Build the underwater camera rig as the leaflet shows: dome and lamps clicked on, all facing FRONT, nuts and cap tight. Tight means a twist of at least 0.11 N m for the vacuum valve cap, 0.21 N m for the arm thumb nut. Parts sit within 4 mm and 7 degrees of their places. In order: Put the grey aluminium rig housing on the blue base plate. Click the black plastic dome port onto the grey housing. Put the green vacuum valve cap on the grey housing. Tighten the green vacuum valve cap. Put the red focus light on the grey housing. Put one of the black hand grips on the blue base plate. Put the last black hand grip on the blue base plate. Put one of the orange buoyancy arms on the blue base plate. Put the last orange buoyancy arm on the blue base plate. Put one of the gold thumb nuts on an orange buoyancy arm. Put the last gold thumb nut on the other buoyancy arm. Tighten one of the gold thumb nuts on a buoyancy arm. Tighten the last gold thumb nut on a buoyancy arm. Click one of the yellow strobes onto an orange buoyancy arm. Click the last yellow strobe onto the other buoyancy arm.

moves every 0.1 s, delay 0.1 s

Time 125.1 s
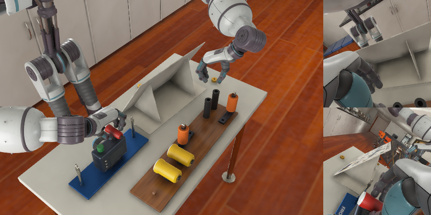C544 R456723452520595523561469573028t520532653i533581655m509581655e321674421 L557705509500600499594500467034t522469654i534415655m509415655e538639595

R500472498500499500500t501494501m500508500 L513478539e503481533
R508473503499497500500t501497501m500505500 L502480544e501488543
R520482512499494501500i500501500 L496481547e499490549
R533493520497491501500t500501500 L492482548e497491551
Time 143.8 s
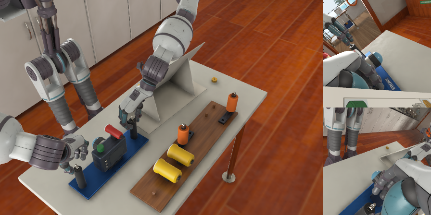C544 R426727417499600503530498595042t521527653i533589655m509590654e320639407 L472739478501600498573501568021t522463653i535422655m509421655e534654593

Lt502480494i498511497m500509497
Rt500496500i500504500m500504500 Lt501490498i499506499m500505499
Rt500493500i500507500m500507500 L500500500t500501500i500501500m501500500
Li500499500m500499500
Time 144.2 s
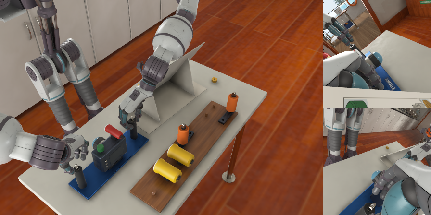C544 R426727417499600503530498595043t521526653i533590655m509590654e320639407 L472739478501600499573501568021t523463653i534422655m508421654e534654593

hold
L500499500t500500499i500499500m500499500
L500496500500501500500t500501500i500499500m500499500
L500488500500506500500t500505500i500495500m500495500
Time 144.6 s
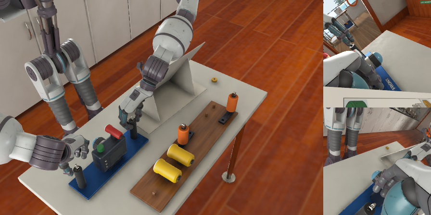C544 R426727417499600503530498595055t521520653i534596655m509596654e320639407 L472739478500600498573501568024t522465654i534420655m508420655e534654593

L500477500500513500500t499509500i499491499m500490499
L500468500501520500500t499510500i499489499m500487499
L500463500501525500500t499510500i500489500m501488500
R503499500500502500500 L501459500501524500500t500508500i500492500e503480483
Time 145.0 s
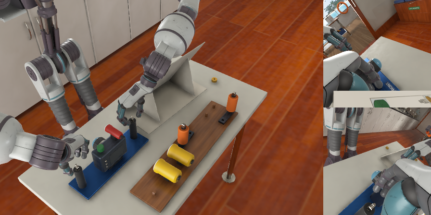C544 R426727417499600503530498595056t521520653i534596655m509596654e320638407 L472731478501600498583500555041t522473653i534412654m508411654e535650591

R509497501500506500500 L503456501501517500500t500505500e505477489
R520493503500512500500 L512461504501504500500e506478503
R532489506500520500500 L523473508501490500500
R544484508500526500500e509497497 L538486513501478500500
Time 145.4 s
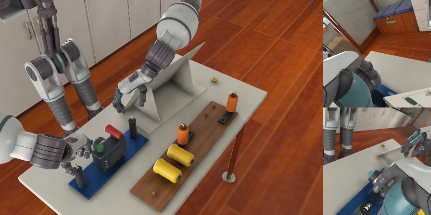C544 R430726417499600503538498593056t521520653i533596655m509596654e320639407 L474715479501600498594500535056t521480653i534404654m509403654e537642588

R549482509500530500500e511496496 L548497516500471501500
R551482509499532500500 L554505518500468501500
R551483509499532499500 L555509519500467501500
R550483510499531498500 L554506517500467500500e498491547
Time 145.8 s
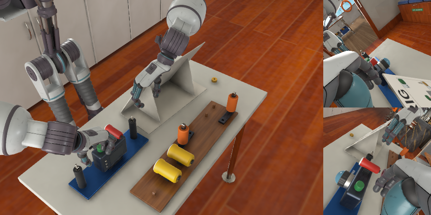C544 R448720420499600503571499571056t521520653i533596655m509596654e325638406 L491712484500600499575500566056t521480653i534404654m509403654e539638606

R546488513499530499500 L551506517499469499500e497490541
R542494517499529499500 L548506516499470499500e496492536
R540500522499527499500 L546507516500472500500e495496531
R538502524499527499500e526516499 L545505515500473500500e495497527
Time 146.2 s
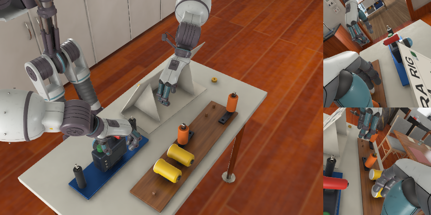C544 R467715425499600502593500536056t521520653i533596655m509596654e334639404 L512715491500600499539500592056t521480653i534404654m509403654e538635623

R537505527499527499500 L545506515500472499500e495499524
R537507529499528499500 L546508515500471499500e495502522
R540506530498529499500 L549506515499470499500e494503520
R543507533498531500500 L552506517499469499500
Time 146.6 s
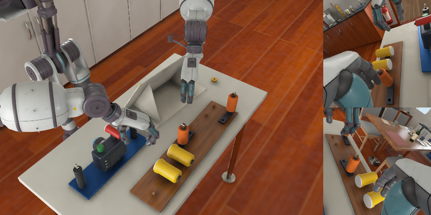C544 R482716436500600503600500499056t521520653i533596655m509596654e346646404 L530717497500600500501500600056t521480653i534404654m509403654e536634633

R545508534498532500500 L554508518500467499500
R546508535498533499500 L556509518500466500500
R546508535498533500500 L556508517500466499500
R545509535498534500500e578533533 L556508518500466499500e498507500
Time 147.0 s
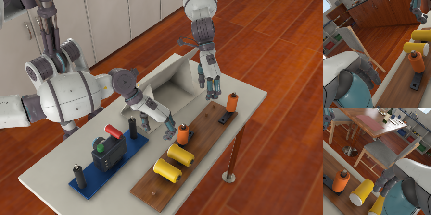C544 R497719447500600502592500462056t521520653i533596655m509596654e370661409 L549719503500600500463500593056t521480653i534404654m509403654e533637639

R544508534498532500500e577527537 L553507517501467499500e500506496
R541508531498530501500e571523540 L551506516501469499500e501506492
R533507526498525501500e559519537 L541507513501474499500e501507491
R522504518498517501500 L529505509500482498500
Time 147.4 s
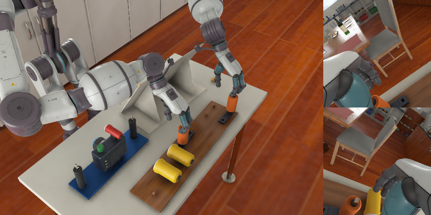C544 R515722460501600502566500425056t521520653i533596655m509596654e399672423 L571722511499600499425500566056t521480653i534404654m509403654e533640638

R512502510498509500500 L516502505501490498500
R504501504499504500500 L505501502501496499500
hold
hold
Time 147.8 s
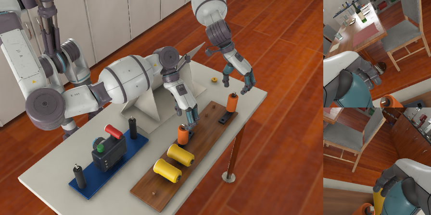C544 R524723466501600500548500412056t521520653i533596655m509596654e411676431 L582723514500600500412500548056t521480653i534404654m509403654e533641636

hold
hold
hold
R500505500 L500505499
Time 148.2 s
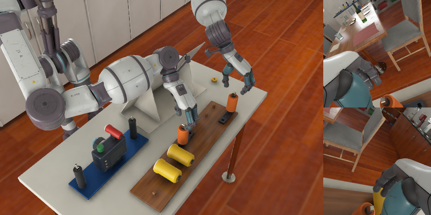C544 R524723466501600500548500412056t521520653i533596655m509596654e411676431 L582724514500600500412500547056t521480653i534404654m509403654e533641636

R499511500 L499511499
R499522500 L499522499
R500529499 L500530500
R501532499e497510505 L500533500e499512494
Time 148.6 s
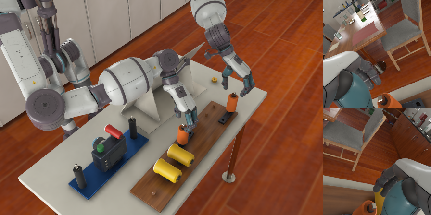C544 R523728466500600500548500412056t521520653i533596655m509596654e410678432 L582728514500600500412500547056t521480653i534404654m509403654e533643635

R500529500e498508504 L501528500
R501517499 L500517499
R499510500 L499510500
hold
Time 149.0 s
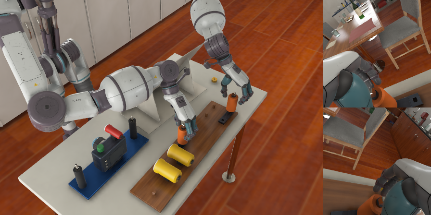C544 R524739466500600500548500412056t521520653i533596655m509596654e409681433 L582739514500600500412500548056t521480653i534404654m509403654e533648633

hold
R500501500
hold
hold
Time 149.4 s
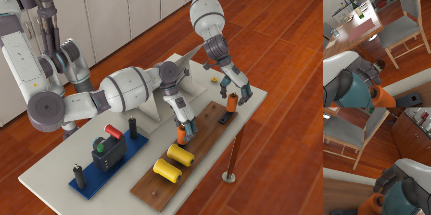C544 R524740466501600500548500412056t521520653i533596655m509596654e409682433 L582740514500600500412500548056t521480653i534404654m509403654e533648633

Rt500504500i500497500m500497500 Lt500495500i500503500m500503500
Rt500508500i500493500m500494500 Lt500491500i500507500m500507500
Rt500511500i500490500m500490500 Lt500488500i500510500m500510500
Rt500510500i500489500m500489500 Lt500490500i500511500m500511500
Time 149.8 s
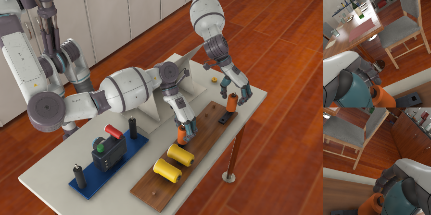C544 R524740466501600500548500412050t521523653i533594655m509594654e409682433 L582740514500600500412500548050t521476653i534407654m509406654e533648633

Rt500502500i500499500m500499500 Lt500496500i500504500m500505500
Rt501513497i499496498m500497498 Lt501495499m500502499
Rt503528492i499489497m499492496 L500501500t502479494i499508498m499508497
Rt504535488i498483495m499485494 Lt503465488i498515496m499515494
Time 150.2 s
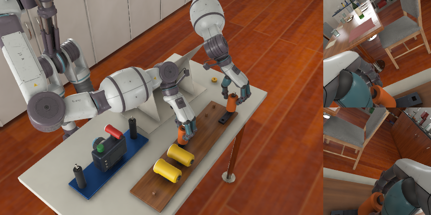C544 R524740466501600500548500412038t522530653i534588655m509588654e409682433 L582740514500600500412500548038t521471654i534413655m509413655e533648633

R500497500t503532489 Lt504463486i498518495m499518493
R500493500t503534488i498478494m500482494 Lt504463486i498521494m499520492
R500483500
R500472501 Lt504464487m499520493
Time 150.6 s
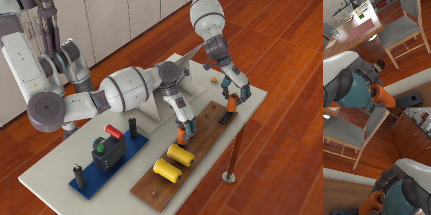C544 R524739466501600500548500412034t521533652i534588654m509587653e409681433 L582740514500600500412500548034t522467653i534413655m509413654e533648633

R500460500t504535488i497480495e506484493 L500498500t503465488i497519495m499519493
R500452500e508479491 L500494500t503468489i497518495m499518494
R498448497500499500500e506478489 L496487498500501500500t503470490i497517495m499517494
R494452494500497501500t504534488i497481495m499484495e499479486 L489481495500505500500t503472491i498516496m500516495
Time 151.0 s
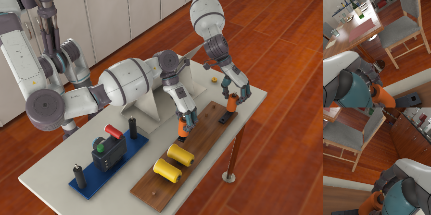C544 R524724466501600500548499412034t521532653i534587654m509587653e410676431 L582739514500600500412500548034t521468653i534414655m509413654e533648633

R485462485500492501500t504532489i497482495e485480479 L477477489500510500500t503473492i498515496m500515495
R476472475500486500500m499485495e466480471 L465476483500516500500t502474492
R466485466500482500500t504531490e447482466 L456479479500520500500
R462491461500479500500t504530490i498483495e436482466 L452480477500522500500m499514495
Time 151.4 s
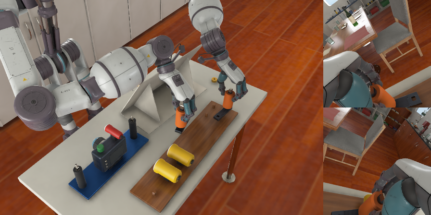C544 R518709461501600499557499418034t521532653i534587654m509587654e404668422 L574731510500600500419500558034t521468653i534414654m509413654e533644635

R460492459501478500500e430479468 L451480476500522500500t503473492m499515495
R459494458501477500500e427477472 L451481476500523501500t503471491i498516496m499516495
R460494458501477500500e427475477 L451481476500523501500t503470491
R460493458501477500500e429473482 L451480476500523501500
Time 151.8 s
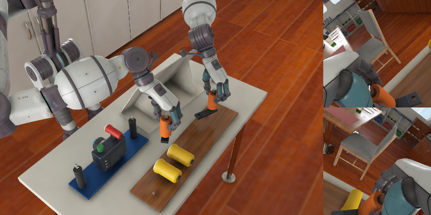C544 R503705445500600499579499439034t521532653i534587654m509586654e378660410 L554723500501600500440501580034t521468653i533414654m509413654e534641633

R459493459501477500500e432472487 L450481476500523501500
R459494458501477500500e435471491 L450482476500523501500
R459494459501478500500e439471496 L450481476500523501500
R457495462501478500500e442472499 L451480475500523501500t502471491m500515495
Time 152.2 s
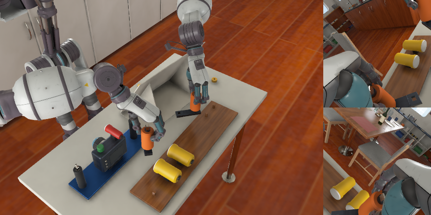C544 R487703429500600499594500467034t521532653i534587654m509586654e351649404 L534716491501600500469500595034t521468653i533414654m509413654e536637628

R453498468501477500500e444474503 L451480476500523501500
R449501475501477500500e447476505 L450482476500523501500
R447500479501477500500 L451480475500523501500
R445503482501478500500 L450481476500523501500
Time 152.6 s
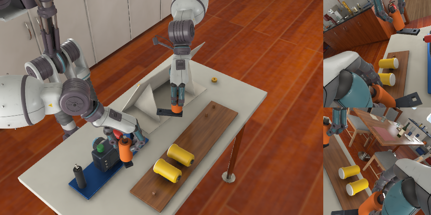C544 R468702416500600498600500498034t521532653i534587654m509586654e329638405 L515708481501600500500500600034t521468653i534414654m509413654e539633617

R447503483501478500500 L451481476500523501500t503472492i498515496
R450502485501480500500 L452482476500522501500
R459502488502483501500 L458490479501519501500e500495462
R472502492501489501500 L468499484500515501500e499499470
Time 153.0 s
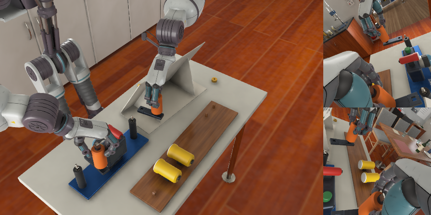C544 R447702410501600498596499528034t521532653i534587654m509586654e311631409 L495701472501600499532500595034t521469653i534414654m509413654e540631602

R486501495501494501500 L481506490500509501500
L492511496500504501500
R499500500t505531490 L499508499
hold
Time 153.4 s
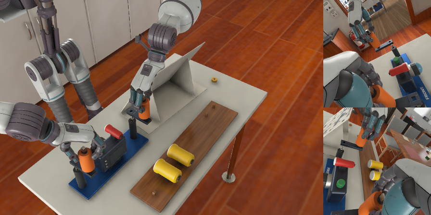C544 R439703408501600500592499538034t521532653i534587654m509586654e307629411 L485702467500600500545500589035t521469653i533414654m509413654e539631593

hold
hold
hold
hold
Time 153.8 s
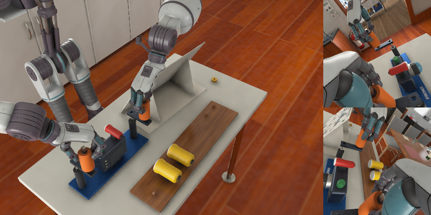C544 R439703408501600500592500538034t522532653i534587654m509586654e307629411 L485703467500600500545500589035t521469653i533414654m509414654e539632593

hold
R500500499 L500500501
R499501498501500500500 L500501502
R499503498 L500502502
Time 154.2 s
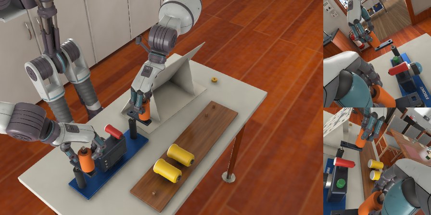C544 R439703408500600500592500538034t522532653i534587654m509586654e307629411 L485703467500600500545500589035t521469653i533414654m509414654e539632593

R499504498502500499500 L500503502
R499504499 L500504501
R499505499 L500506501500500501500
R500508500 L500508500
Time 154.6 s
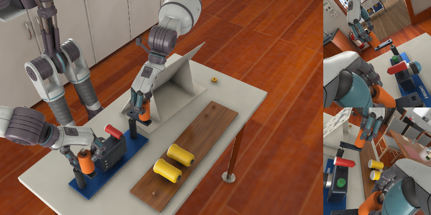C544 R439705407501600502592498538034t522532653i534587654m509586654e307629411 L485705468500600500545500589035t521469653i533414654m509414654e539633594

R500510500 L500510501
R500512500 L500511500
R500512500 L500512500
R500512500 L500512500
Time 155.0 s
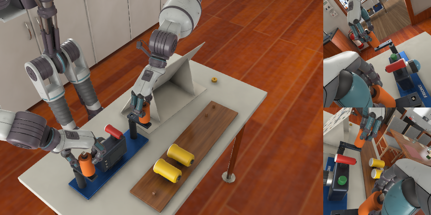C544 R439709407501600502592498538034t522532653i534587654m509586654e307630411 L485709468499600500545501589035t521469653i533414654m509414654e539635594

R500510500 L500510500
R500507500 L500507500
R500504500 L500504500
hold
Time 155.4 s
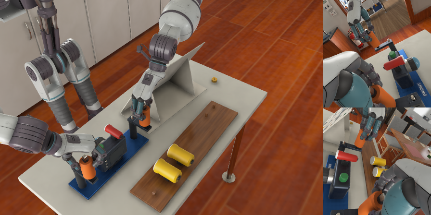C544 R439713407501600502592498538034t522532653i534587654m509586654e308632411 L485713468499600500545501589035t521469653i533414654m509414654e538638594

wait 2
Rt502516496i499491498m500493498 Lt501486497i499507499m500507498
R501500500t500499500i500499500m500499500 L500501500t501500500i500501500m500501500
Ri500501500m500501500 Lt500501500i500499500m500499500
R500499500 L500500500
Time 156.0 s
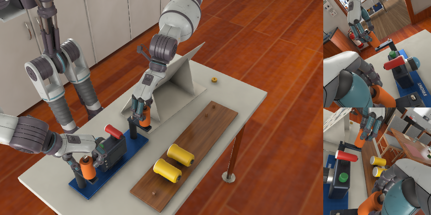C544 R439713407501600502592498538037t522530653i534587654m509587654e308632411 L486713468499600500545501589037t521470653i534414655m509413655e538638594

R499495500t500501500i500501500m500501500 L499495501t500500499i500499500m500499500
R499489500t500499500i500501500m500501500 L499488501i500499500m500499500e501491500
R499478500t500496500i500505500m500505500 L499477501t500504500i500495500m500495500e502485501
R500469502t500489500i499509500m500510500 L501468500t500510501i500491500m500491500e503481502
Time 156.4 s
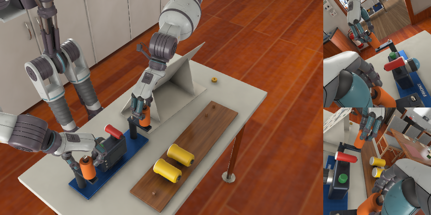C544 R439710407501600502592498538040t522529653i534589654m509589654e308631411 L485710468499600500545501589040t521472653i534412655m509411655e539637594

R503468509m500511500 L501464502t501511500m500490499e503481504
R506472518t500494500i500504500m500505500 L504462505500499500500t501506500i500496500m500496500e503480508
R511480531i500499500m500499500 L512468514500496500500
R515488543i500499500 L520477525500494500500t500499500m500502500
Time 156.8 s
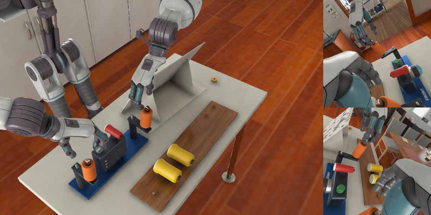C544 R440698411502600501592498538058t522519653i534597654m509599654e306628411 L486696469500600499544501590058t522481653i534404655m509402654e540629596

R519493552 L528488536500491500500
R520493555e518506493 L534494543500489500500e498492554
R520493555 L537499546501488500500e495493558
R519494555 L537499546501489500500e492494557
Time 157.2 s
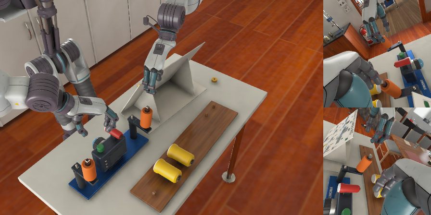C544 R448695432501600501592499538056t522520653i534596654m509596654e311630409 L498691484500600499532501595057t522480653i534404655m509403654e540625613

R519494554 L536498545501489500500e489495557
R519496554 L536499545501488500500e487495556
R520494554 L536499545500488500500e484495554
R520494555 L537499546500488500500e482495552
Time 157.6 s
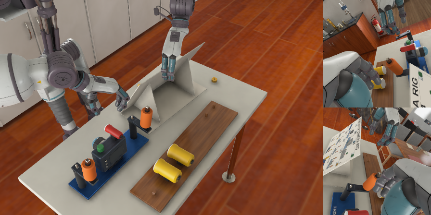C544 R454693451501600501592498538056t522520653i534596654m509596654e322634406 L511690500500600499519501598057t522480653i534404655m509403654e536623636

R520494554 L537499546501488500500e480495550
R519495555 L537499546501488500500e479496547
R519494554 L537498545501489500500e477496546
R518495555 L536500546501489500500e476497543
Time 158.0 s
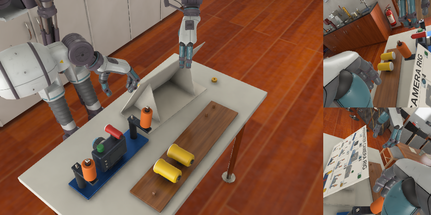C544 R463691476501600502592498538056t522520653i534596654m509596654e340641403 L527690521500600499500501600057t522480653i534404655m509403654e528621657

R519493554 L536498546500488500500e475494540
R519496555 L536500546500488500500
R518498553 L537499546500488500500
R516503551 L537497545501488499500
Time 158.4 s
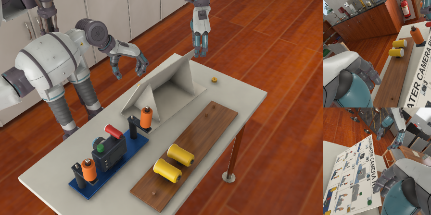C544 R471689498501600502592498538056t522520653i534596654m509596654e363650404 L542690540499600499483501599057t522480653i534404655m509403654e518619674

R511515547 L537498546501488500500
R506527544500501500500 L536499545501488500500
R502537540 L536499546500488500500
R500542538499501500500e522535523 L535499544500489499500
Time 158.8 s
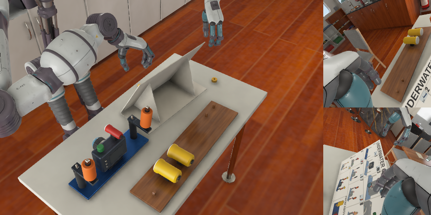C544 R475694514501600502593499538056t522520653i533596654m509596654e383660411 L555689556499600499469500595057t522480653i534404655m509403654e508618685

R498545537499501500500e518536525 L532504541501490499500
R499544537499502499500e515537527 L528511534501491499500
R499546537e512539529 L518525523501494500500
R499545537500502500500e511538530 L510535512500497500500
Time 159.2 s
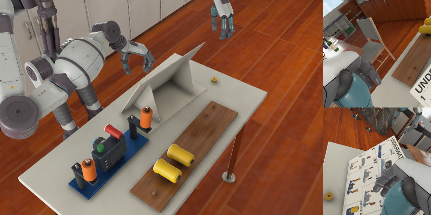C544 R475714532501600501594499535056t522520653i533596654m509596654e392675421 L569692574500600500455500589057t522480653i534404655m509403654e502617692

R499545537e509537532 L504545504
R499544537500502500500e507536533 L501549501
R499544537499501499500e506534533 L500549500
R498545537499501499500e504532534 L499549500
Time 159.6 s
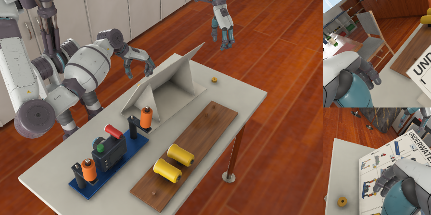C544 R475732546500600501594500533056t522520653i533596654m509596654e396690434 L571709575499600500453500588057t522480653i534404655m509403654e503619691

R499543535499501499500e503530533 L499549500
R499537531500502499500e501525530 L500549500
R499528523 L500551500
R500517514 L500549499
